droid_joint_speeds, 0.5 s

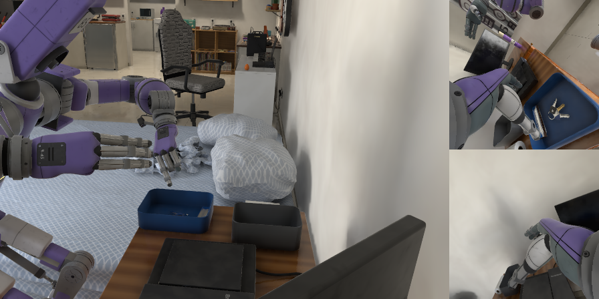R joints 53 38 39 139 -101 78 -118, 462 -251 350, 42 83 -37, 90 -33 29, 96, tips 15 -12 123, 21 106 124, 4 106 125, -13 107 122. L joints 114 66 -76 129 88 -48 -35, 476 106 140, 38 -7 -92, 0 100 -7, 72, tips 15 12 123, 16 -106 124, 6 -44 74, -10 -40 66. Torso joints 211. Camera 689 -830 590, -7 93 -36, 100 9 3

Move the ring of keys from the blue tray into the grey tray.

[0.00, 0.00, 0.00, 0.00, 0.00, 0.00, 0.00, 0.00, 0.000, 0.000, 0.000, 0.000, 0.000, 0.000, 0.000, 0.000, 0.000, 0.000, 0.000, 0.000, -0.14, -0.14, -0.06, -0.28, 0.23, -0.06, -0.19, 0.51, 0.000, -0.034, -0.001, 0.000, 0.036, -0.005, 0.000, 0.000, 0.000, 0.000, 0.000, 0.000, 0.000]
